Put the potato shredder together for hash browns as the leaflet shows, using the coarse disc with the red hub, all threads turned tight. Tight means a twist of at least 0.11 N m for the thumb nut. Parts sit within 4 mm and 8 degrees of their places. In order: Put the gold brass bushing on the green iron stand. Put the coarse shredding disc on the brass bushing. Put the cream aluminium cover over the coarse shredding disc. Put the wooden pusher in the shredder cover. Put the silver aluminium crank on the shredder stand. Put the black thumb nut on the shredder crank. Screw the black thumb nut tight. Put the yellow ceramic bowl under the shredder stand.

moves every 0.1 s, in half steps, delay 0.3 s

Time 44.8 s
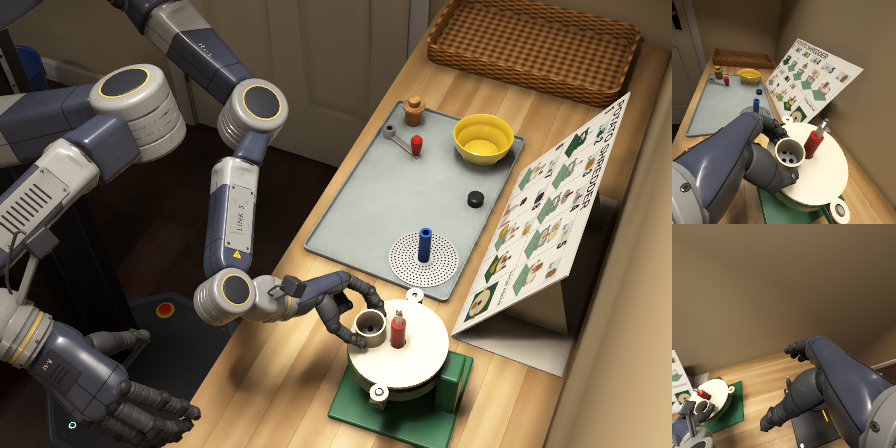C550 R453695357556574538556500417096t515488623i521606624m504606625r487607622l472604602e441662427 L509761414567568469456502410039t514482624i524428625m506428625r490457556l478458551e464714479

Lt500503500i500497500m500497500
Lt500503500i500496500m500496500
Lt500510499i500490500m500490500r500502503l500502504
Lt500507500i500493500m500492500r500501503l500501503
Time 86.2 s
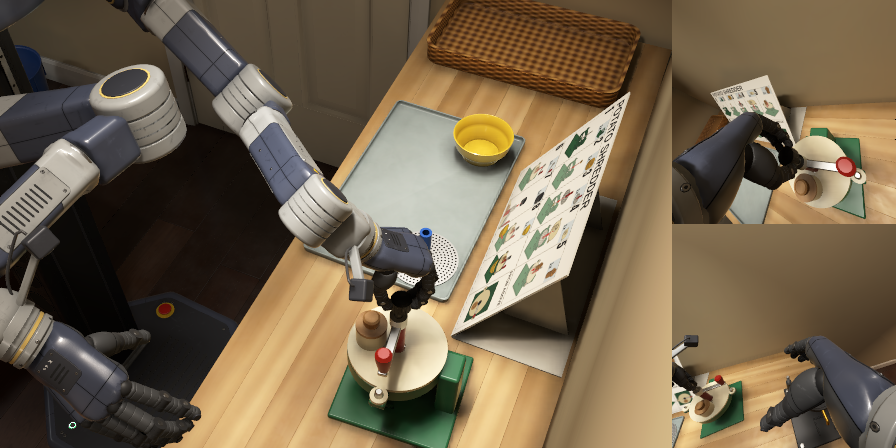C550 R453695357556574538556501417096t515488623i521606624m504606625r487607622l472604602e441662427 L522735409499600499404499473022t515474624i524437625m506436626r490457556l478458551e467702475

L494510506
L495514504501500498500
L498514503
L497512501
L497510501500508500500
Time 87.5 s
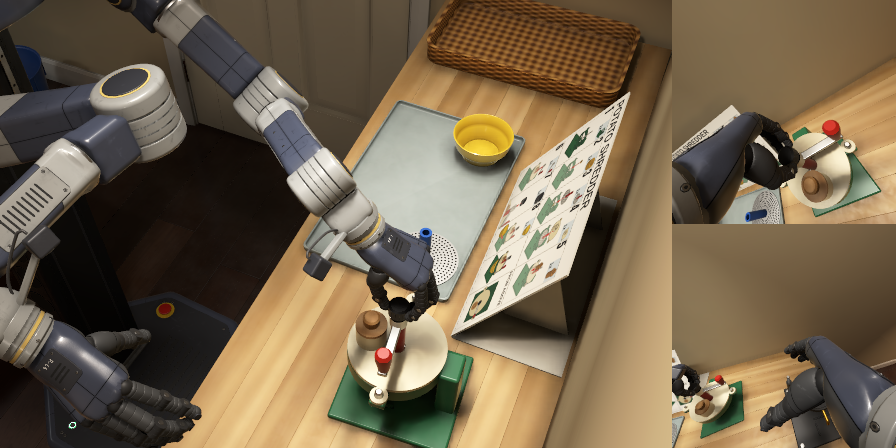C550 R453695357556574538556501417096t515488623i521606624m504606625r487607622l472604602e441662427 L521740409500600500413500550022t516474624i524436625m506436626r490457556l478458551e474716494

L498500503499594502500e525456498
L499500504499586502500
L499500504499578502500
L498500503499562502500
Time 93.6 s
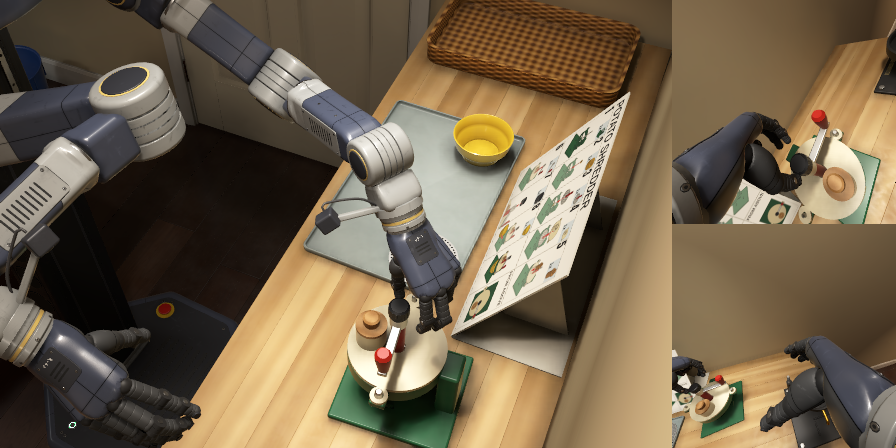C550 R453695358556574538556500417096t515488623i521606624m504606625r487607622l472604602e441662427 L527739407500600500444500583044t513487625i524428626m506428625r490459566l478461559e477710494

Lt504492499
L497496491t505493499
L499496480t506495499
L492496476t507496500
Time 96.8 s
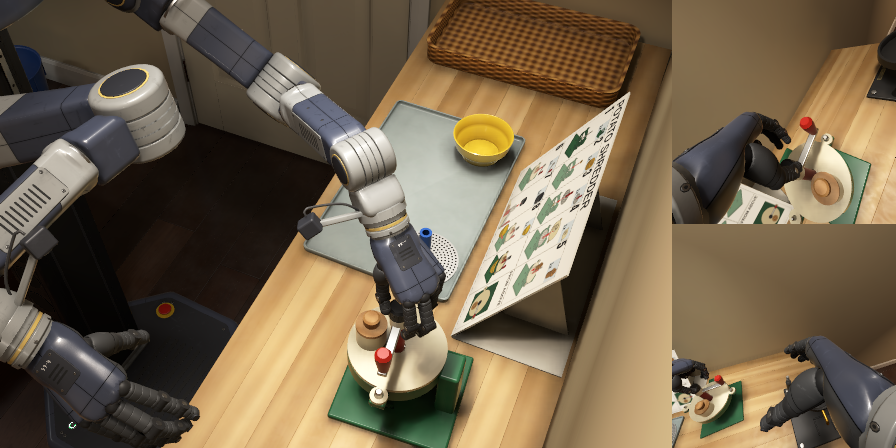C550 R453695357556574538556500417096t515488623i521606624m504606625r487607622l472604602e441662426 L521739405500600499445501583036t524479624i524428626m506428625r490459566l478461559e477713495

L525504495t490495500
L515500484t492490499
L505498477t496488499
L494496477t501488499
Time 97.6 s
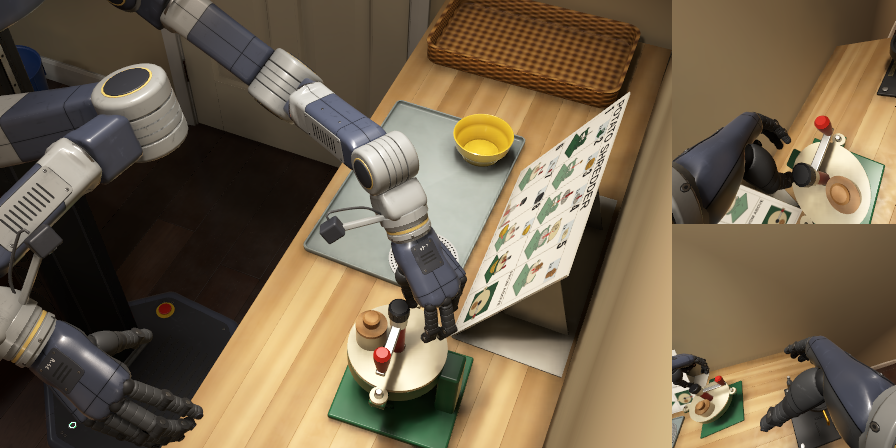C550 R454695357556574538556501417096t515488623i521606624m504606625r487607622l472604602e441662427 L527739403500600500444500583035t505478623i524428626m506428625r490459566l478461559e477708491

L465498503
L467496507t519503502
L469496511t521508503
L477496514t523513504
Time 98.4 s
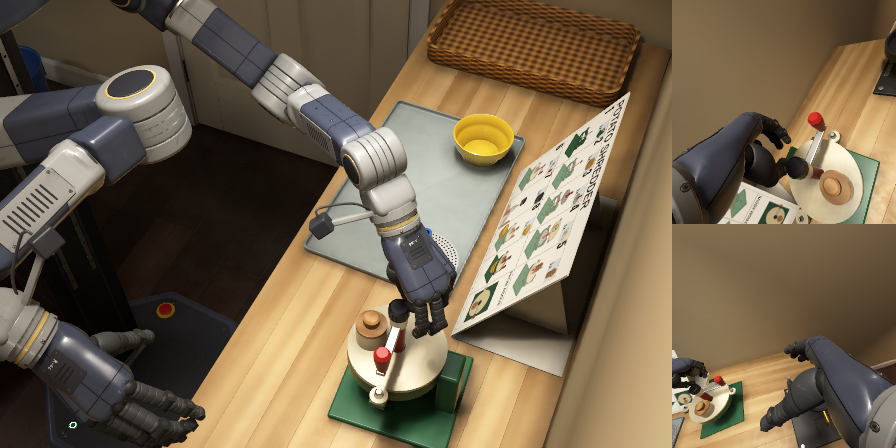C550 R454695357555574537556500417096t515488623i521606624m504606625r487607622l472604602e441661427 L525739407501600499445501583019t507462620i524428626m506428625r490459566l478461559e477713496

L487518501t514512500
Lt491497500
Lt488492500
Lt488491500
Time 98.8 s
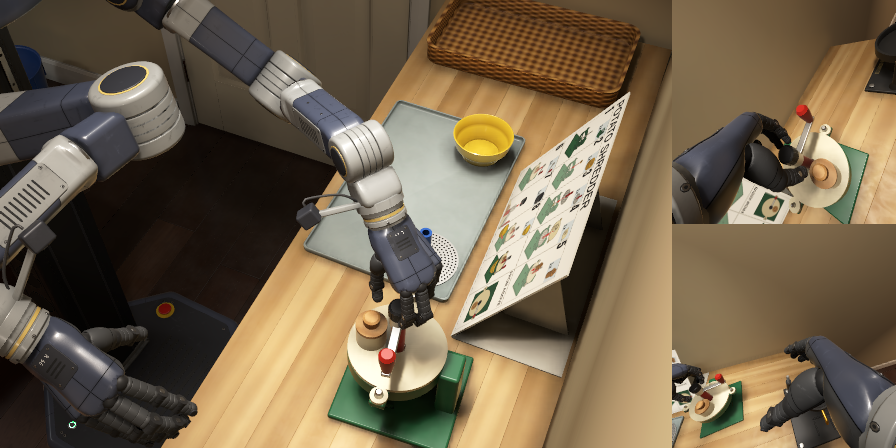C550 R452694357556574537555500417096t515488623i521606624m504606625r487607622l472604602e441662427 L520741409500600499445501583045t531488624i524428626m506428625r490459566l478461559e477716499

Lt493495500
L496496507
L497496505
hold
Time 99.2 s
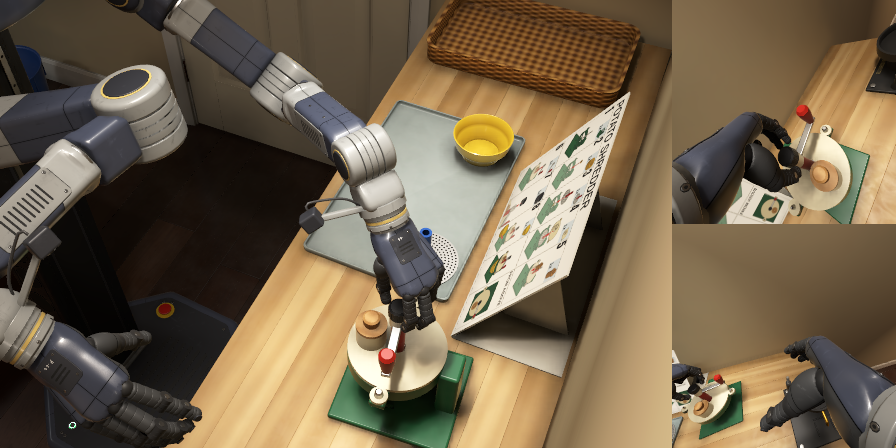C550 R453695357556574537556500417096t515488623i521606624m504606625r487607622l472604602e441662427 L521741409500600499444500583036t517479625i524428626m506428625r490459566l478461559e477716499

L499498502
R499500502
hold
L498498503500482500500
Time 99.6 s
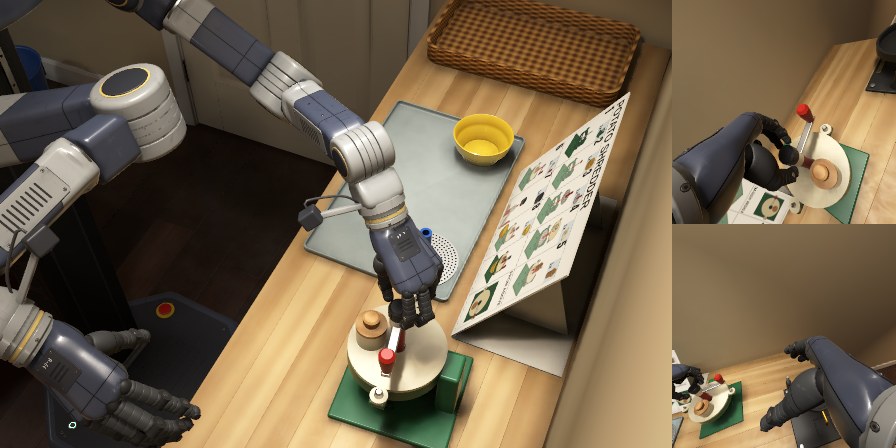C550 R453695357556574537556500417096t515488623i521606624m504606625r487607622l472604602e441662427 L521741410500600500444500583036t515479625i524428626m506428625r490459566l478461559e477716499

L498498503500444500500
L497498501500414500500
L498498499500402500500
L498498499501418498500t500495500i499507500m500505500
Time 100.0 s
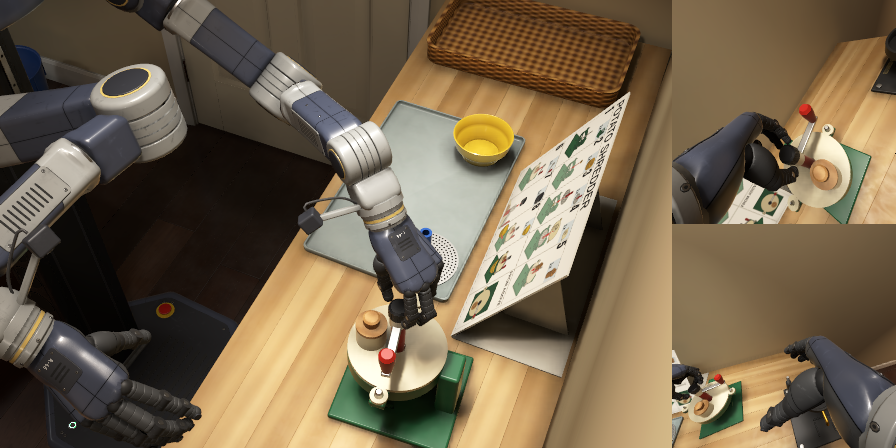C550 R453695357556574537556500417096t515488623i521606624m504606625r487607622l472604602e441662427 L521741410500600500430500571036t515479625i524428626m506428625r490459566l478461559e476716498

L497498501501456498500
Lt500495500i500507500m500505500
Lt500495500i500505500m500505500
L499498504500522500500t500495499i500504499m500502500
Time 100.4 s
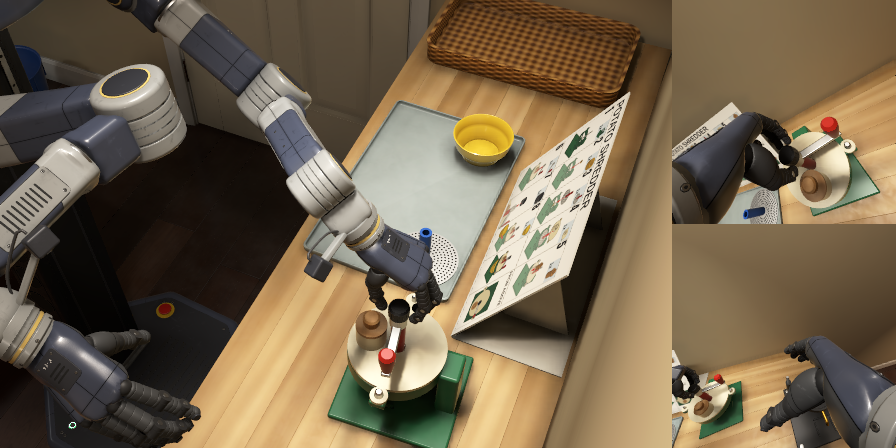C550 R453695357556574537556500417096t515488623i521606624m504606625r487607622l472604602e441662427 L521741409500600500403500524028t515475625i524433626m506432625r490459566l478461559e472713489

L498500503500562500500t501484495i499509497m500506497r500500498l501500498
L498500503500592500500t502475491i498513495m500510495r500500497e522516555
L498498503500604500500t501475491i498514495l501500497
L498498503500606500500t501475491i497515495m500510496r500500497
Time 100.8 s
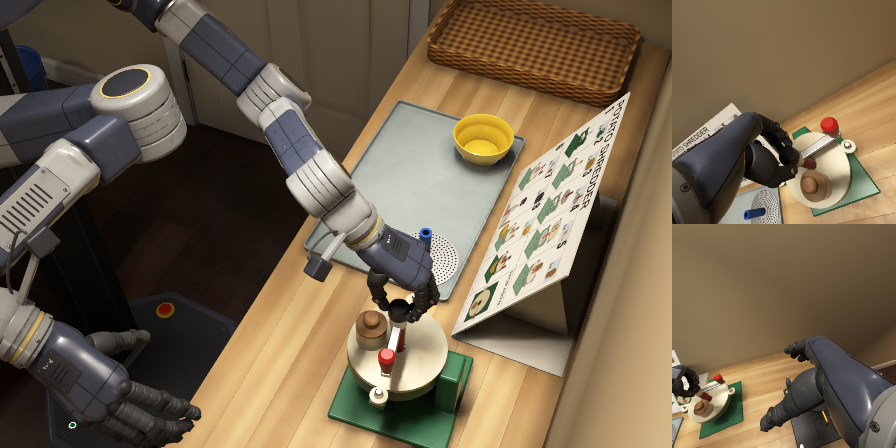C550 R453695357556574537556500417096t515488623i521606624m504606625r487607622l472604602e441662427 L521741410500600500410500543024t516473625i524434626m506435625r490459566l479461559e473715492

L498498503500604500500t501475491m500511496r500500497l500500498
L498498503497598501500i497516495l500500498e522458493
L498496503497588501500r500500497l500499498
L499498504500580500500
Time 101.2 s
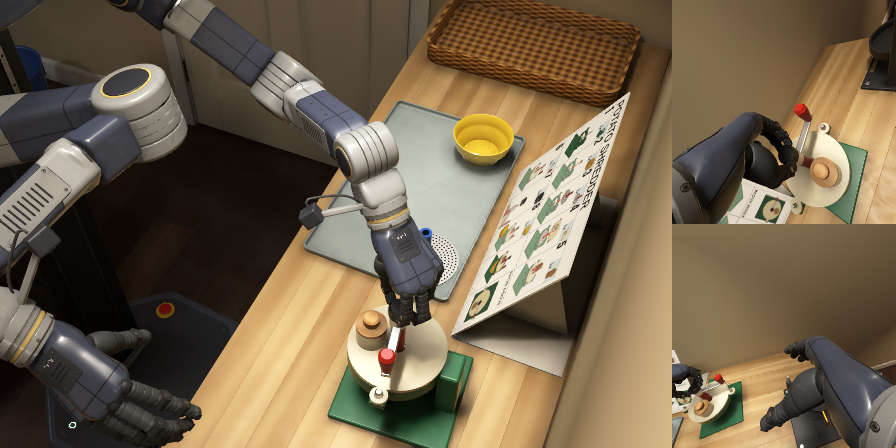C550 R453695357556574537556500417096t515488623i521606624m504606625r487607622l472604602e441662427 L521741410500600501465499594021t516471624i524434625m506435625r490459562l479461556e478714499

L498496503500558500500t501477492i498515495m500510496r500499497l500499498
L496496502499526502500
Lt500478492r500499498l500499498
L498496503500502500500
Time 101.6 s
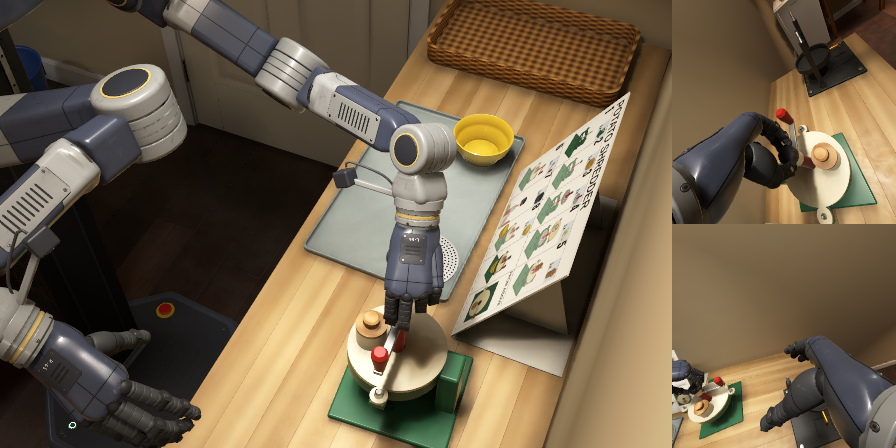C550 R453695357556574537556500417096t515488623i521606624m504606625r487607622l472604602e441662427 L521741410501600500521499598022t516471624i524434626m506435625r490459559l479460553e480702492

Lt500479493i498514496m500509496r499499498
hold
hold
Lr500499499
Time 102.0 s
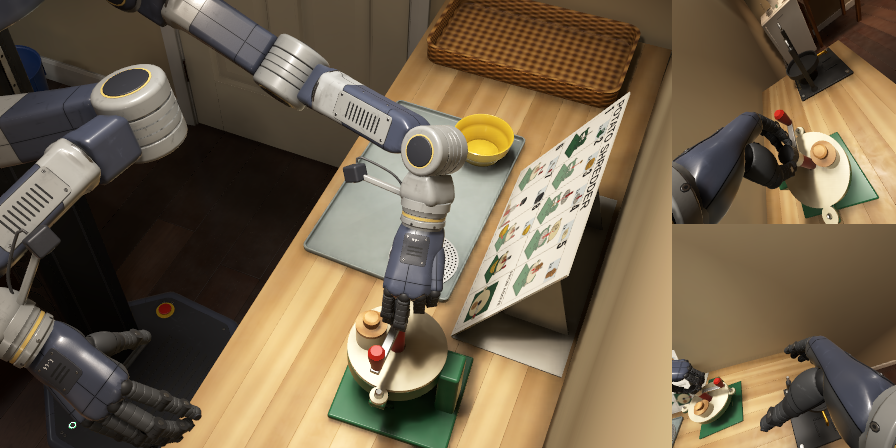C550 R453695357556574537556500417096t515488623i521606624m504606625r487607622l472604602e441662427 L521741410500600500524500597022t516471624i524435626m506435625r490458557l478459552e480701491

Li497513496
L496498502t500480494
Lm500508497
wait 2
Lt500485496i499509497m500506498
L496498502500496500500t500496499i500503499m500502499
L499498502500472500500t500501500i500499500m500499500
L498498503500444500500t500502500i500497500m500498500
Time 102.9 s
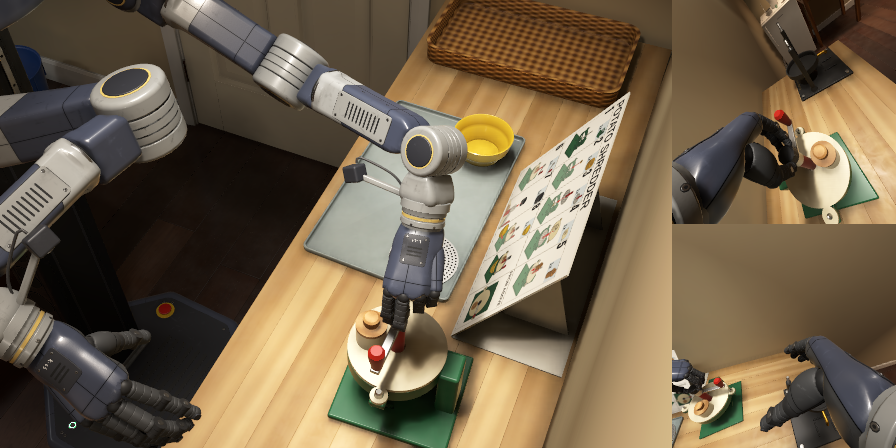C550 R453695357556574537556500417096t515488623i521606624m504606625r487607622l472604602e441662427 L521741409500600500524500597022t516472624i524435626m506435625r490457556l478459551e480701491

L498498503498426499500t500503500i499496500m500496500
L496498502498420499500t501504500i499495500m500496500r500500501
L494498501500418500500t500504500i500496500m500495500r500501502l500501504e494526517
L497498501500416500500t499497500i500502500m500501501r500503510l501502508
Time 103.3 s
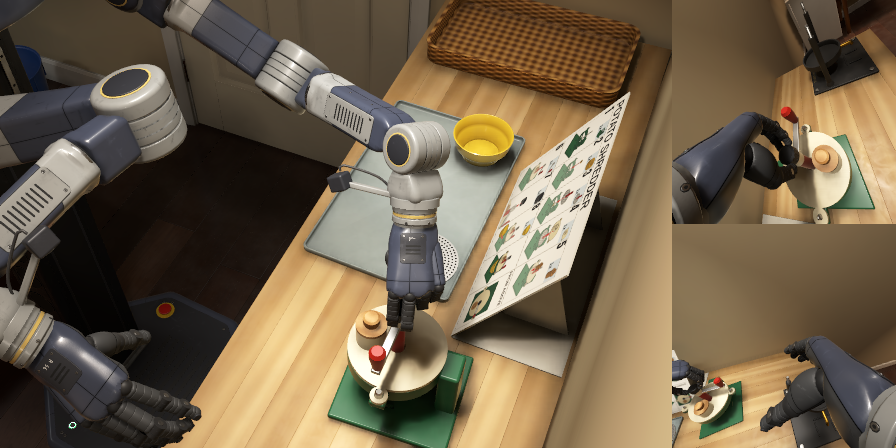C550 R453695357556574537556500417096t515488623i521606624m504606625r487607622l472604602e441662427 L521741410500600500489500599028t516475624i524432626m506433625r490457556l478459551e479710498

L498500499500440500500t499494500i500506500m500504501
L498498499500474500500r500501507
Lt500498500i500506500m500506500
L498498503500502500500t501495499i500502499m500502499
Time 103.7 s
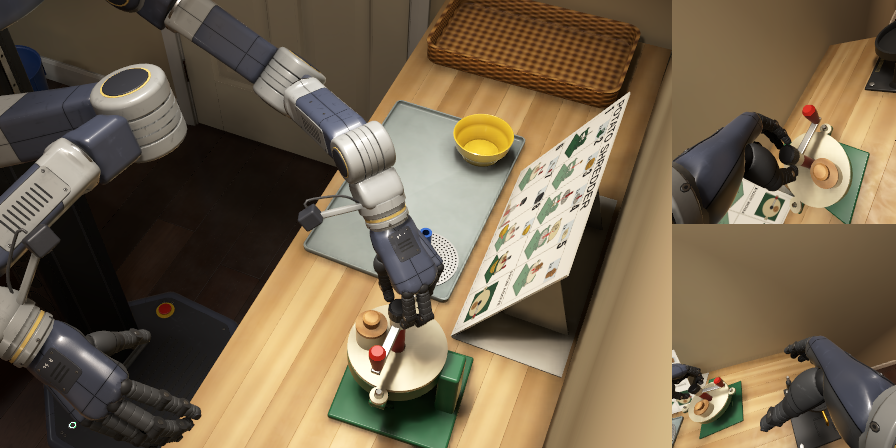C550 R453695357556574537556500417096t515488623i521606624m504606625r487607622l472604602e441662427 L521741409501600500438500579029t515475625i523431626m506431626r490460564l479461558e478715500

L498500503500526500500t502484496i499507498m500506497r500499498l500500498
L498500503500558500500t502474491i498511496m499510495r500500497
L499498502500578500500t502477493l501500497
L499498502499582502500t501479493m500509496r500500497
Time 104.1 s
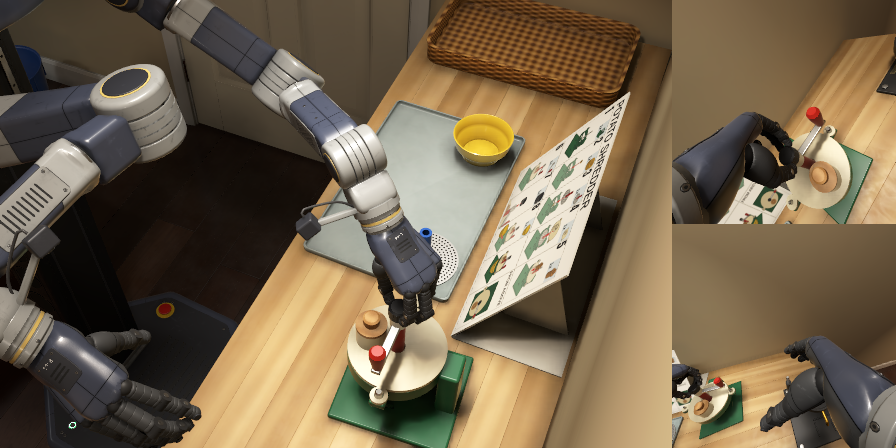C550 R453695357556574537556500417096t515488623i521606624m504606625r487607622l472604602e441662427 L521741409500600500442500581024t515473625i524435625m506434625r490460566l479461559e478715500

L499498502499580502500t501477492i499512496m500510496r500500497l501499498
L499498502500578500500t501474490i499513495m500511495r500500497l500500498
L497498501498560499500i499514495r500500497l500500498
L494498501498530499500m500511496l500500498
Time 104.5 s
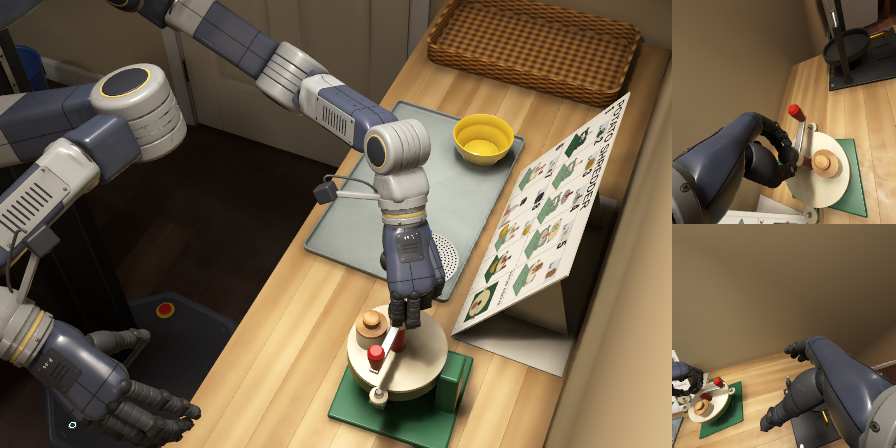C550 R453695357556574537556500417096t515488623i521606624m504606625r487607622l472604602e441662427 L521741410500600500497500600022t517471624i523434625m506435625r490460562l479460556e480708497

L494496501t497474490i498514496r500499497l500499498
hold
hold
L496498502500512500500t496475491i498513496m500510496r499499498l500499498
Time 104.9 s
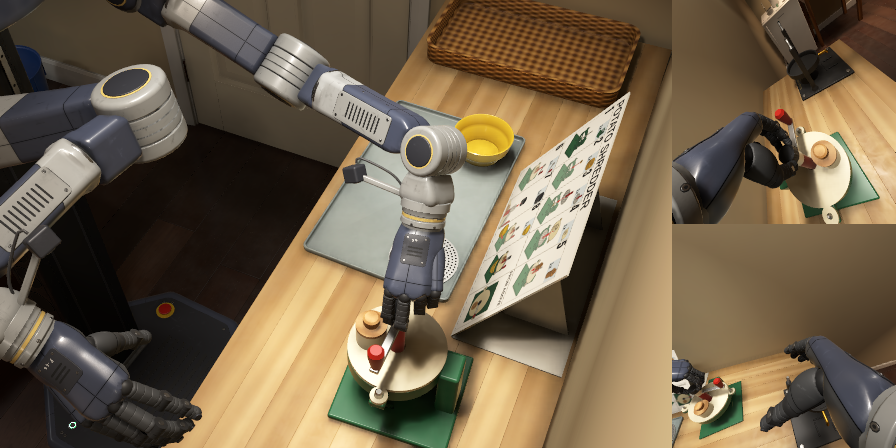C550 R453695357556574537556500417096t515488623i521606624m504606625r487607622l472604602e441662427 L521741409500600500524500597021t518471624i524435625m506436625r490460559l479460553e480701492

L496498502500524500500
L496498502500528500500t495477491m500509496r500499499
L492496505498526499500
L490496505498516499500t494477492m500508497r500498500
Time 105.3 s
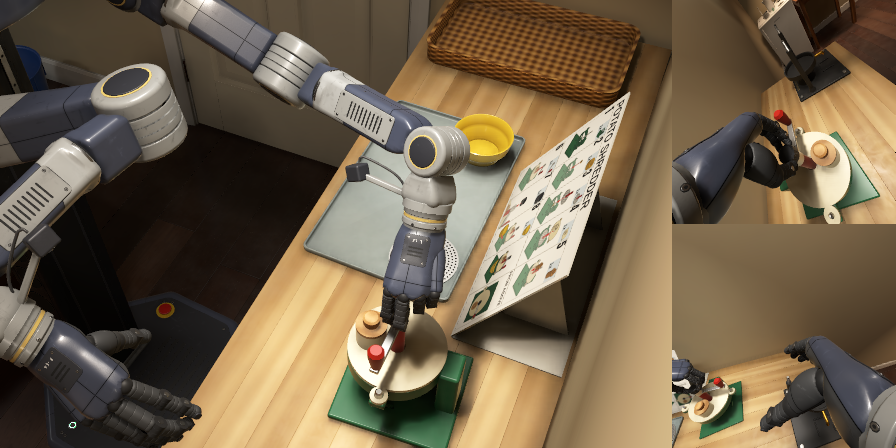C550 R453695357556574537556500417096t515488623i521606624m504606625r487607622l472604602e441662427 L521741409500600500532500595021t518471624i524434625m506436625r490459556l478459551e480697489

L492496505
L492496505
L492496505501502498500
hold
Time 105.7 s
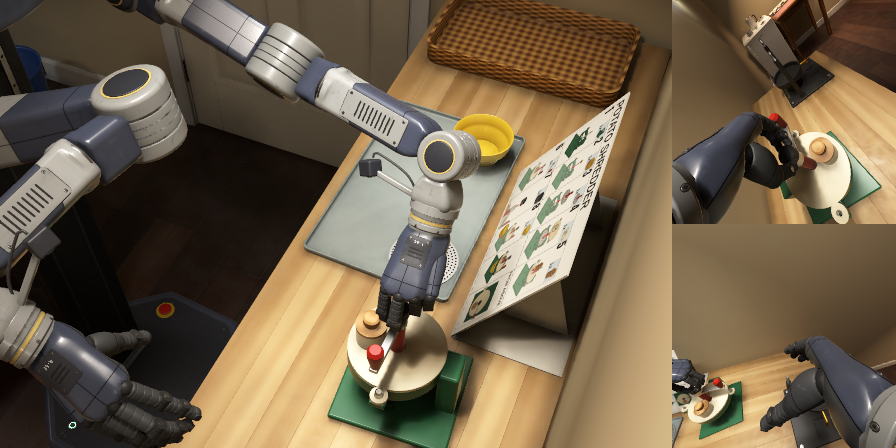C550 R453695357556574537556500417096t515488623i521606624m504606625r487607622l472604602e441662427 L521741409500600499543501590022t518471624i524434625m506436625r490457556l478458551e479690484

hold
Lt496482494i499509497m500506497
L494498506500500500500t498494498i500503499m500502499
L494498506500488500500t500501500i500499500m500499500
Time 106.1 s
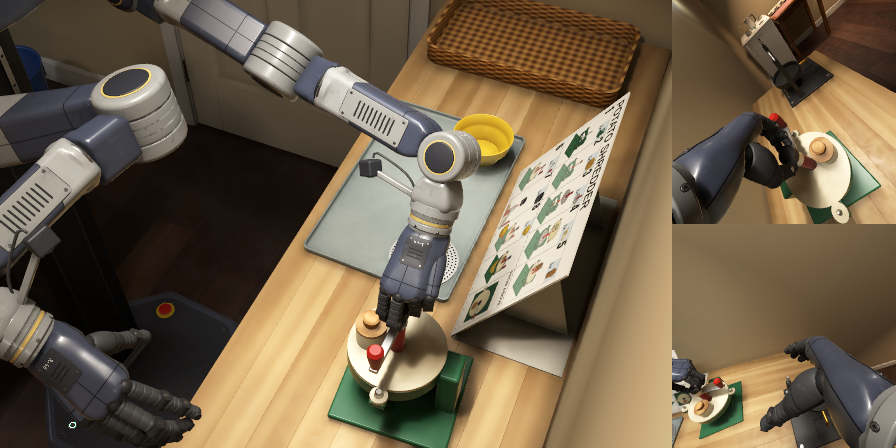C550 R453695357556574537556500417096t515488623i521606624m504606625r487607622l472604602e441662427 L521741409501600500543500590022t518472624i524435625m506436625r490457556l478458551e478689483

L492496505500476500500t500502500i500498500m500498500
L494498506498470499500t500503500i500496500m500496500
L494498506499470502500t500503500i500495500m500496500
L497498505500470500500t499504500m500495500r500502503l500501504
L498498503500468500500t498503500r500501503l500501503e502524525
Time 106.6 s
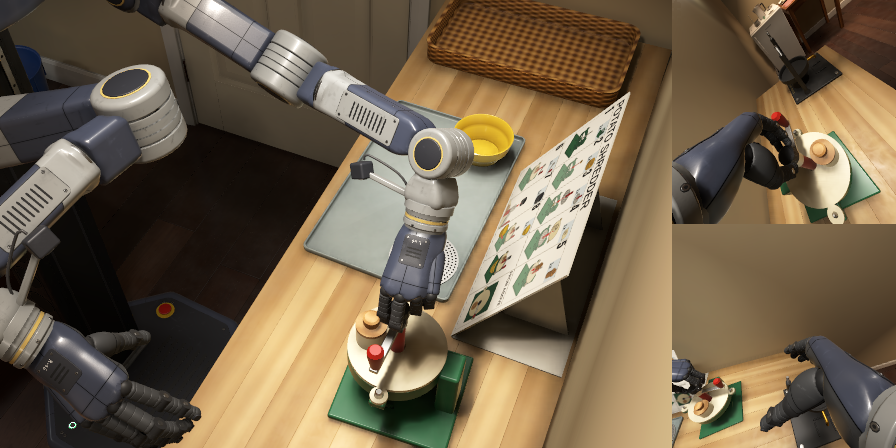C550 R453695357556574537556500417096t515488623i521606624m504606625r487607622l472604602e441662427 L520741409501600500529500596027t517475624i524432625m506433625r490457556l478458551e480700491

L496500502500454500500m501498500r500502506l501502506e495538526
L496500502500428500500r500501503l500501503
L499500502500410500500t499500500l500500503
L499498502497404501500r500500502l500500502
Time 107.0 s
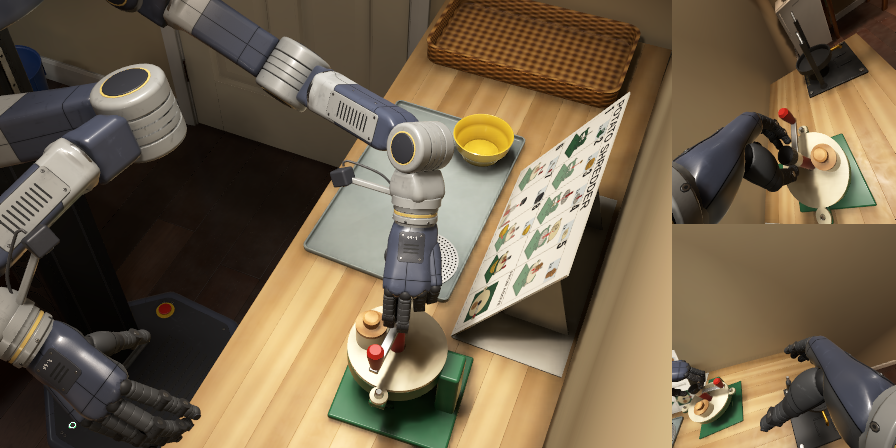C550 R453695357556574537556500417096t515488623i521606624m504606625r487607622l472604602e441662427 L520741410501600500502500600035t516478624i524428625m506428625r490458560l478460554e480708497

L497498501497418501500t499495500i500506500m500506500r500501504l501501503
L496498499500454500500i500509500m500509500
L497498501500484500500t500495500i500504500m500504500
L499500502500498500500t500496500i500499500m500498500r500500501
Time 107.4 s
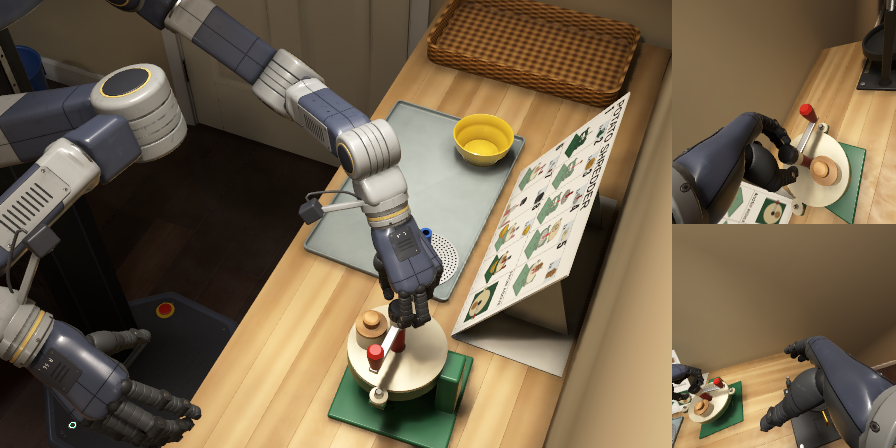C550 R453695357556574537556500417096t515488623i521606624m504606625r487607622l472604602e441662427 L520741410500600499440501580033t515478624i524429625m507429625r490459564l478461558e477716500

L498500503500514500500t500496500
L497498505502546501500t501494499i499505499m500505499
L498498503502572501500t501484495i499511498m499511497r500500497l500499498
L501500503500582500500t502477491i498516496m499515495l501500497
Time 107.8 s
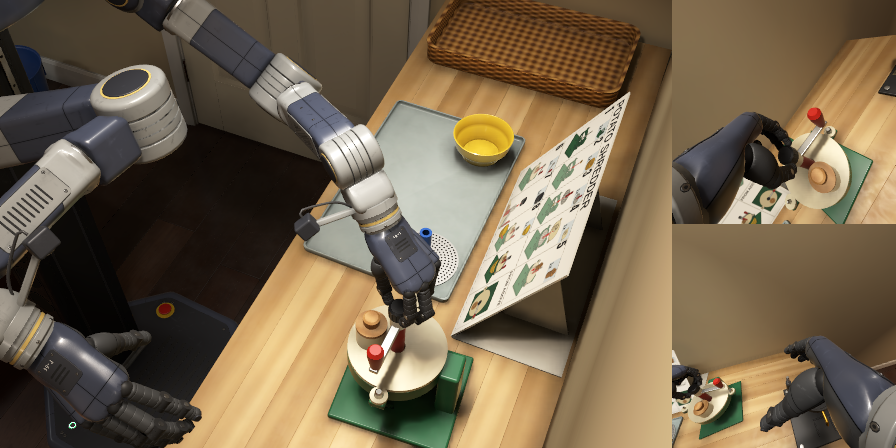C550 R453695357556574537556500417096t515488623i521606624m504606625r487607622l472604602e441662427 L520741410501600499438501578027t515473624i524432625m507430625r490460566l479461560e477716500

L499498502498584499500t500475490m499514494r500500497l501500497
L496498502498582499500m500512495r500500497l501499497
L494498501500570500500t494477491i498515495r500500497l501500497
L492496502500542500500t490478491m501509496r500500497l500500498
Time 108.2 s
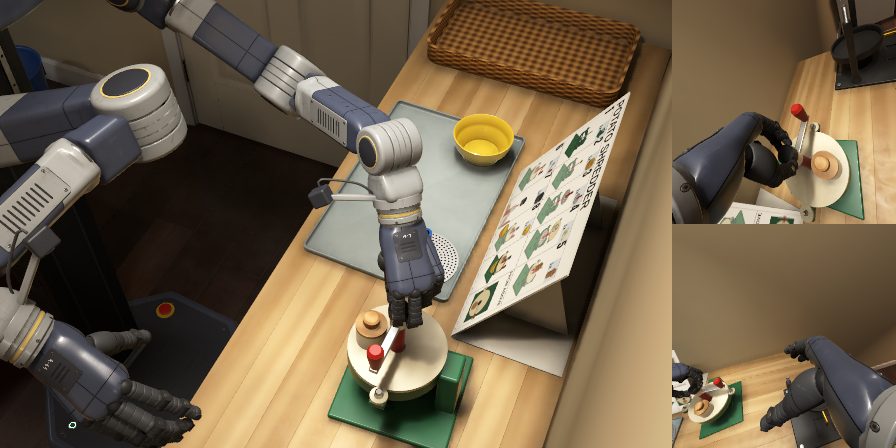C550 R453695357556574537556500417096t515488623i521606624m504606625r487607622l472604602e441662427 L521741410501600500490500599020t522469624i524434626m505435625r490460563l479461557e479711498

L491496503t486478492i499516495m501508497r500500497l500500498
hold
Lt486478491i499513496r500499498l500499498
Lt494486496i499508498m501507498
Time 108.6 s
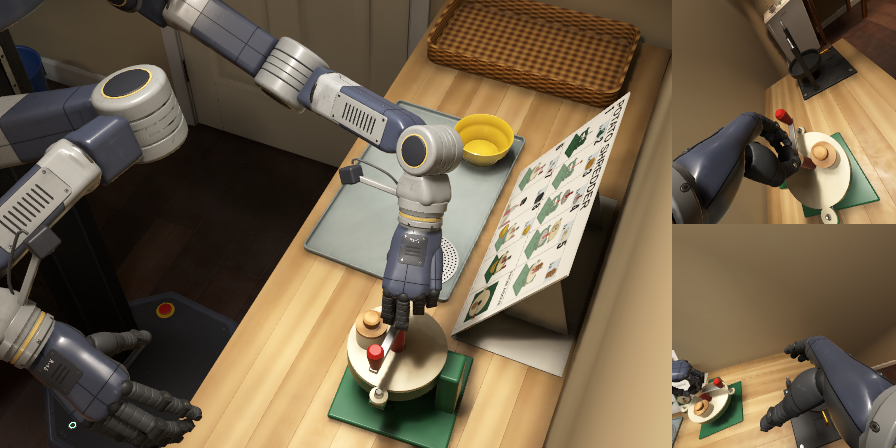C550 R453695357556574537556500417096t515488623i521606624m504606625r487607622l472604602e441662427 L520741410501600499522500597018t525468623i523435625m505436624r490460559l479461554e480703493

Lt498497499i499502499m500502499r500500501l500500501
Lt500501500i499498500m500499500
Lt500502500i500497500m500498500
L498494503t499503500i500496500m500497500
L498482503t498506500i500495500m500495500r500500501
